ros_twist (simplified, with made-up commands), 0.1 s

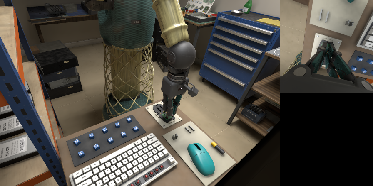R 803 -10 61, 0 0 -100, 28 -96 0, 6. Camera 1224 -267 511, -75 23 -62, 26 96 4

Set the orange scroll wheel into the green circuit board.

twist: {linear: {x: 0.002, y: 0.000, z: -0.022}, angular: {x: 0.00, y: 0.00, z: 0.00}}
gripper: {position: 0.000}
